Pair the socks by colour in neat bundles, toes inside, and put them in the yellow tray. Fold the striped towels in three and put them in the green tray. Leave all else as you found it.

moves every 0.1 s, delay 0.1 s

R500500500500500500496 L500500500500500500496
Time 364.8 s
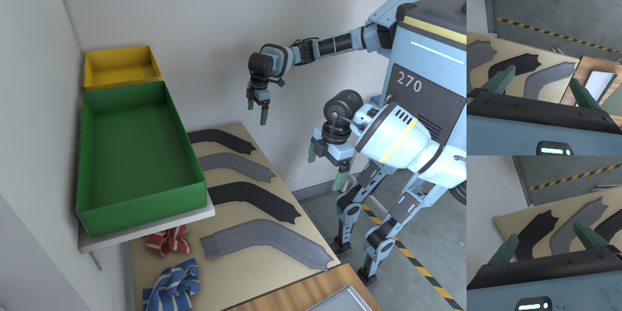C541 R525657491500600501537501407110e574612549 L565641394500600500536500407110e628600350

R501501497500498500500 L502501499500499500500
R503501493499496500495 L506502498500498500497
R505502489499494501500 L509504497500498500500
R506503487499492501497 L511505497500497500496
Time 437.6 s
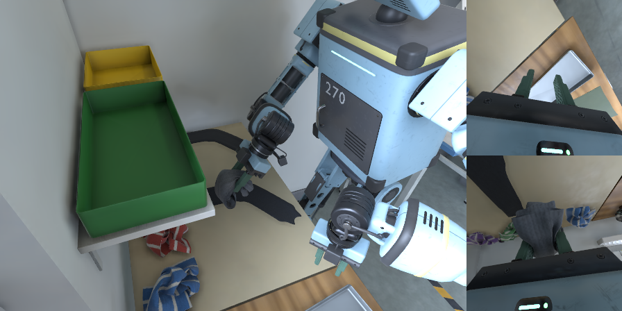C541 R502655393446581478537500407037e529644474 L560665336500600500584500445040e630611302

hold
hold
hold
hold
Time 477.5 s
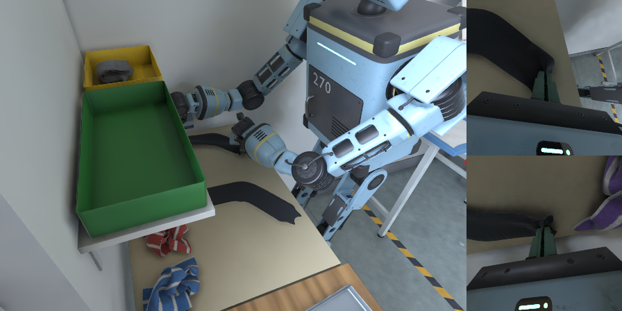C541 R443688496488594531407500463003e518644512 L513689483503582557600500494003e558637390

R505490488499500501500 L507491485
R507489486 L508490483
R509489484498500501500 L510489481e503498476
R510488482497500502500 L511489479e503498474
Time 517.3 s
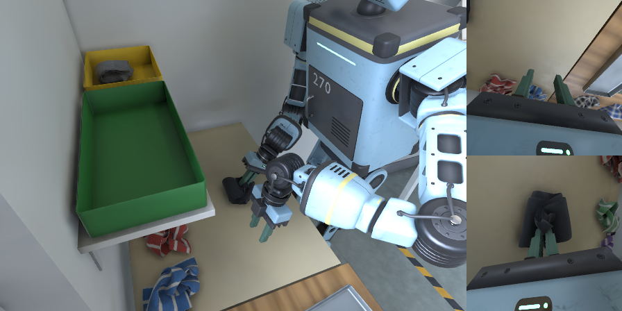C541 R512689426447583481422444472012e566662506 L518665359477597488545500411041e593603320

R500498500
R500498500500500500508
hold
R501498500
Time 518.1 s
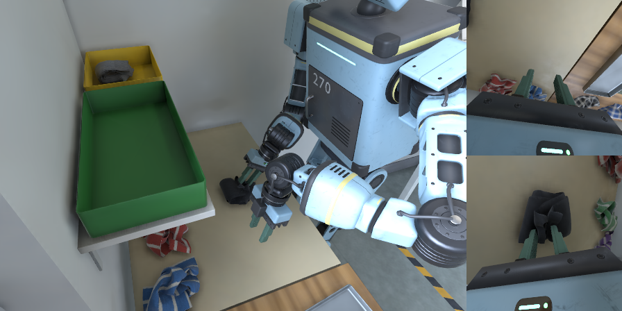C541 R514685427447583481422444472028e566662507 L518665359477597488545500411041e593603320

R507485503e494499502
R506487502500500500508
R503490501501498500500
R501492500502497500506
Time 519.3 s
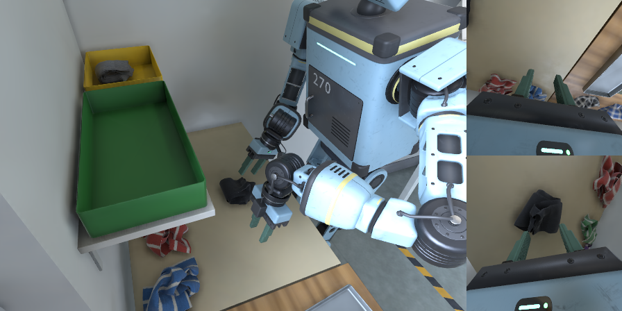C541 R515674427452586481439452437059e553660506 L518665359477597488545500411041e593603320

R497497498509485500500
R497497498509485500506
R497498499508486500500
R497499499508487500505
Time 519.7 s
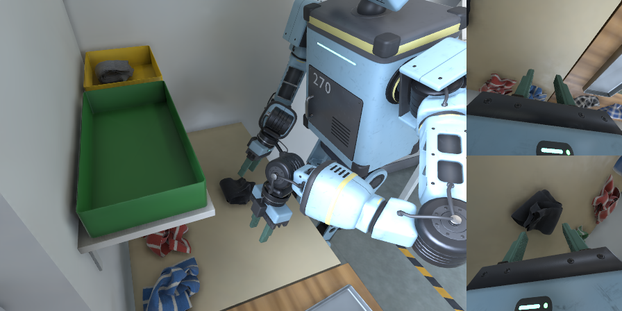C541 R513673426455588482455461419070e546658504 L518665359477597488545500411041e593603320

R497500498507487500500
R497501498506487501504e485495502
R497501498506487501500
R497501498507486500504
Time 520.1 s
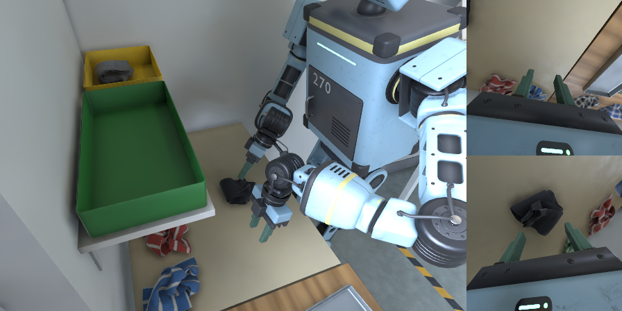C541 R512673425458589483473470408079e540656504 L518665359477597488545500411041e593603320

R497501498507485500500
R497502498507485501505
R496502497507485501500
R496502497507485500504
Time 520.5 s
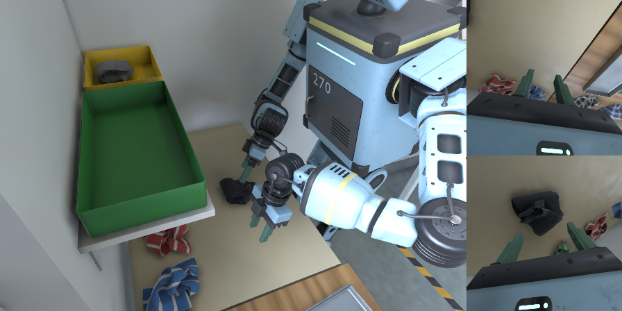C541 R510674424460590483496480402088e534654504 L518665359477597488545500411041e593603320

R496502498507486500500
R497502498506486501505e486492501
R497502498506487500500
R497502498506488500504
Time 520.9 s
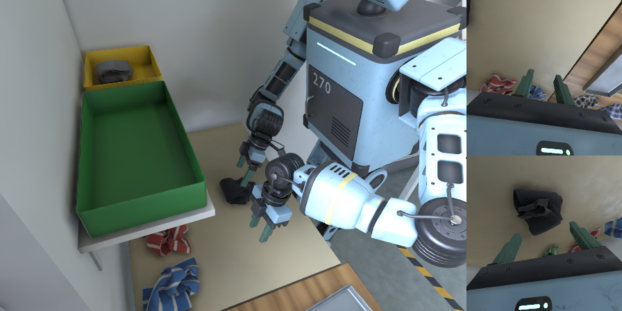C541 R509675423463592485517490402097e529651504 L518665359477597488545500411041e593603320

R497502498505489500500
R497501499505490500505
R498501499504491501500
R499501499503493501504
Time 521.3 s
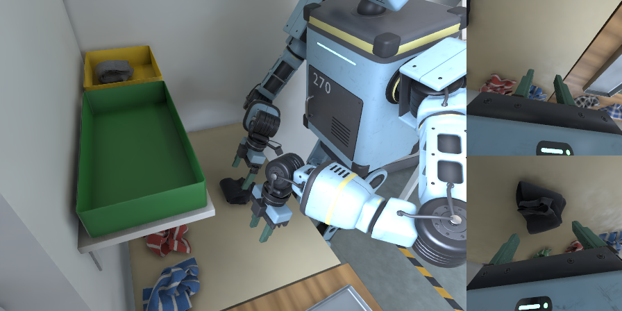C541 R508676423464592486532498405106e525648503 L518665359477597488545500411041e593603320

R499501499502495500500
hold
R500500499501499500500
hold
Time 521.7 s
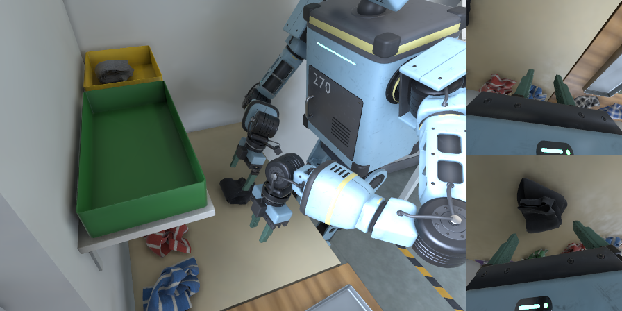C541 R508676422465593486537500407110e524648503 L518665359477597488545500411041e593603320

R500500500
hold
R499501500
R497504499
R494509498
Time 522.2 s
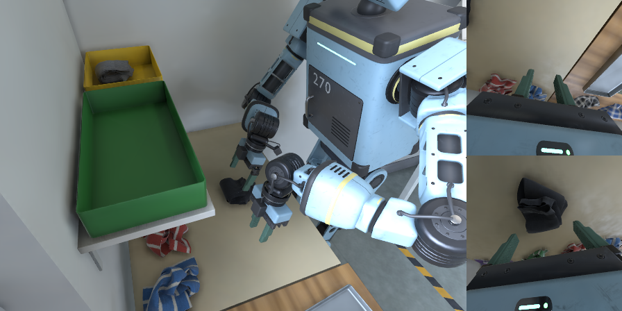C541 R507677422465593487537500407110e524648503 L518665359477597488545500411041e593603320

R492512497
R492514497
R493514497
R494514498
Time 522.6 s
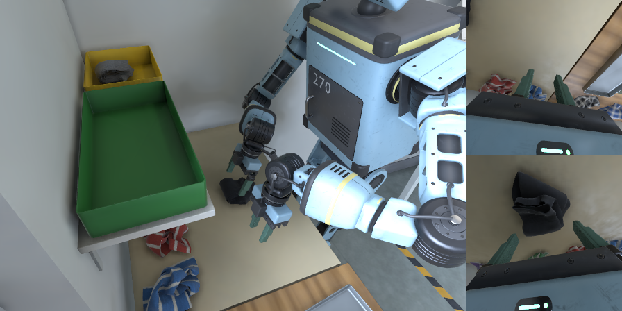C541 R504683421465593487537501407110e525648503 L518665359477597488545500411041e593603320

R496514498
R498513499
R499513500
R500513500e500500503
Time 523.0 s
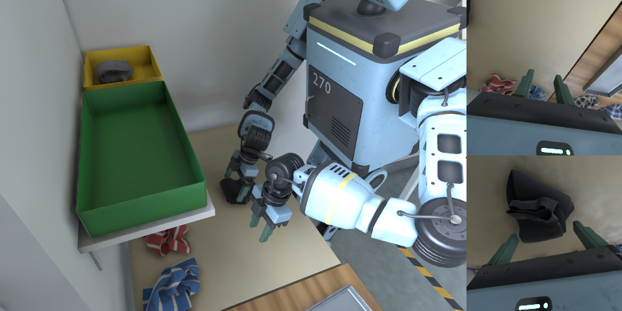C541 R502689420465593487537501407110e526649503 L518665359477597488545500411041e593603320

R500512500
R499510500
R500508500
R500505500
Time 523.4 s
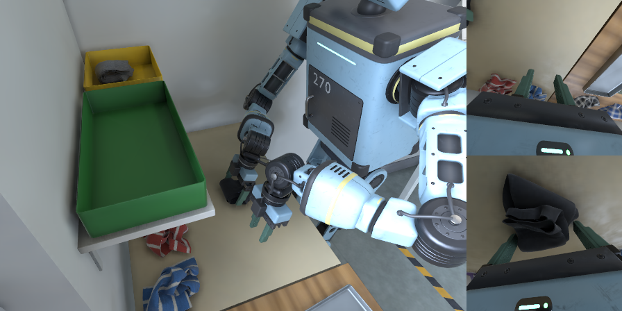C541 R502693420465593487537501407110e526649504 L518665359477597488545500411041e593603320

R500502499
hold
R500500500
R500500500500500500491
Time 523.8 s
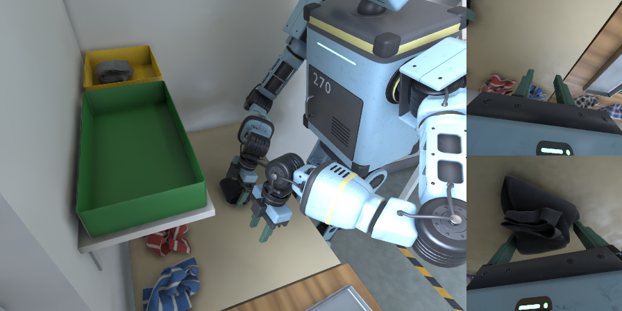C541 R502694420465593487537501407110e526649504 L518665359477597488545500411041e593603320

hold
hold
hold
R500500500500500500492
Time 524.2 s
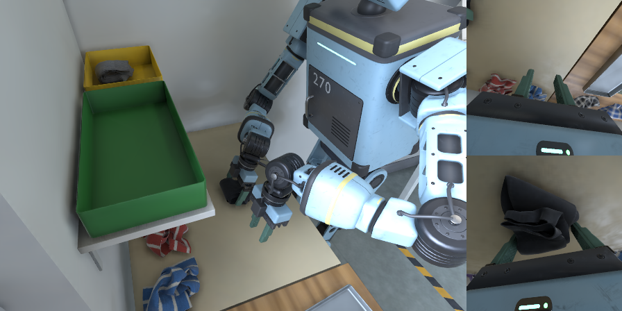C541 R502694420465593487537501407101e526649504 L518665359477597488545500411041e593603320

hold
R500500500500500500490
hold
hold
